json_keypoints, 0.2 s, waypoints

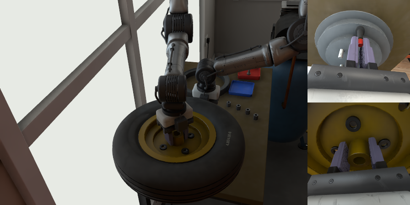R 562 -121 216, 0 0 -100, -71 71 0, 38. L 281 -86 110, 0 0 -100, 0 100 0, 7. Camera 1198 94 837, -74 -32 -59, -33 94 -10
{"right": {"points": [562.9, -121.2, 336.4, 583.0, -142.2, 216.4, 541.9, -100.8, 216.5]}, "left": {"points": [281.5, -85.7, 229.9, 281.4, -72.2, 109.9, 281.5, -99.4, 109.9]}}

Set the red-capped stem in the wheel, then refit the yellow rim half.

{"right": {"points": [563.9, -121.5, 340.9, 571.0, -128.8, 220.9, 556.5, -114.3, 220.9]}, "left": {"points": [282.7, -85.4, 229.9, 282.8, -66.3, 109.9, 282.9, -104.6, 109.9]}}
